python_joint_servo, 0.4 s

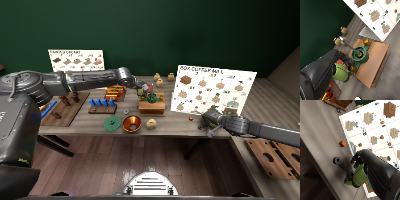R joints 92 79 -122 125 -154 47 -130, 417 -350 19, 11 -29 -95, 94 34 0, 16, tips 17 25 107, 17 69 108, 6 44 74, -10 40 66, -21 39 60. L joints 94 30 -102 94 69 -50 41, 553 49 114, 0 2 -100, -84 54 1, 16, tips 15 -31 124, 23 -62 125, 6 -62 124, -10 -41 57, -22 -41 52. Torso joints 370. Base. Head 0 47. Camera 102 -1 559, 69 0 -73, 0 -100 0
right.servo_j([1.600, 1.384, -2.137, 2.179, -2.685, 0.822, -2.263])
right.gripper.move(0.016)
right.move_thumb(0.017, 0.025, 0.107)
right.move_index(0.017, 0.069, 0.108)
right.move_middle(0.006, 0.044, 0.074)
right.move_ring(-0.010, 0.040, 0.066)
right.move_little(-0.021, 0.039, 0.060)
left.servo_j([1.642, 0.532, -1.785, 1.642, 1.205, -0.870, 0.714])
left.gripper.move(0.016)
left.move_thumb(0.015, -0.031, 0.124)
left.move_index(0.023, -0.062, 0.125)
left.move_middle(0.006, -0.062, 0.124)
left.move_ring(-0.010, -0.041, 0.057)
left.move_little(-0.022, -0.041, 0.052)
torso.move(0.370)
base.move(0.000, 0.000, 0.000)
head.move(0.004, 0.813)

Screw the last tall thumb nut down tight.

right.servo_j([1.599, 1.384, -2.138, 2.179, -2.686, 0.822, -2.262])
right.gripper.move(0.015)
right.move_index(0.017, 0.068, 0.107)
right.move_middle(0.006, 0.043, 0.074)
right.move_ring(-0.010, 0.040, 0.067)
left.servo_j([1.643, 0.512, -1.790, 1.670, 1.096, -0.951, 0.946])
left.gripper.move(0.023)
left.move_thumb(0.015, -0.027, 0.124)
left.move_index(0.024, -0.067, 0.125)
left.move_middle(0.006, -0.067, 0.124)
left.move_little(-0.021, -0.040, 0.052)
